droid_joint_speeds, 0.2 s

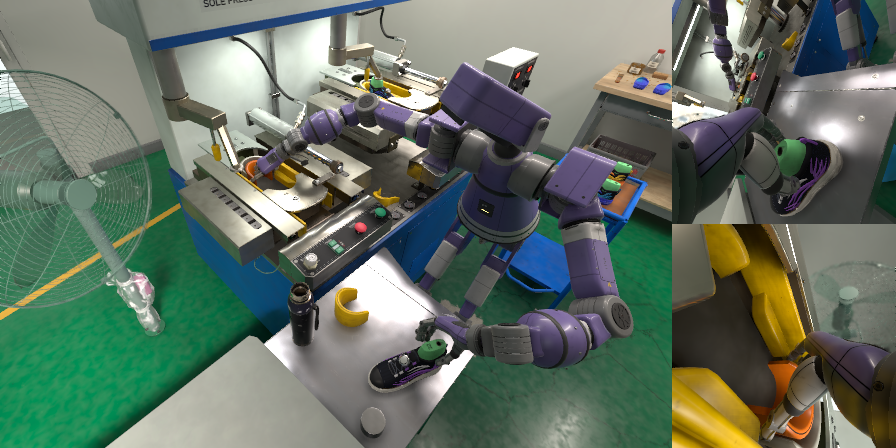R joints 109 93 -110 65 83 -17 -28, 389 -773 61, 0 -60 -80, 100 0 0, 69, tips 14 -12 123, 15 102 124, 7 44 74, -10 40 66. L joints 77 42 -44 87 97 -80 -94, 541 143 86, 38 -19 -91, 46 89 0, 50, tips 15 -14 124, 21 -79 125, 3 -79 125, -12 -80 122. Torso joints 426. Camera 1021 241 887, -53 -50 -68, -71 71 3

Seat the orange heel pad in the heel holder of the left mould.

[0.00, 0.00, 0.00, 0.00, 0.01, 0.00, -0.01, 0.26, 0.007, -0.002, 0.000, -0.004, 0.013, -0.001, 0.000, 0.000, 0.000, 0.000, 0.000, 0.000, 0.00, 0.00, 0.00, 0.00, 0.00, 0.00, 0.00, 0.48, 0.000, 0.000, 0.000, 0.000, 0.000, 0.000, 0.000, 0.000, 0.000, 0.000, 0.000, 0.000, 0.000]
